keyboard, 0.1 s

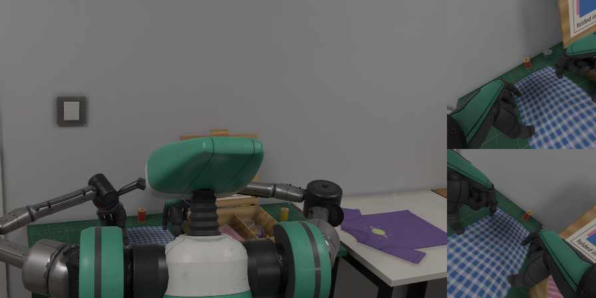R -107 681 1405, -10 99 -6, -47 1 88, 48, tips 15 4 124, 15 90 125, 6 44 74, -10 40 66, -22 39 59. L -238 680 1368, 27 96 7, 28 -1 -96, 48, tips 15 -4 124, 15 -90 125, 6 -44 74, -10 -40 66, -21 -40 59. Base. Camera 1502, 2 28 96, 100 -8 0

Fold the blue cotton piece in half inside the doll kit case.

R> a1 f7 L> d2 f8 s1 e1
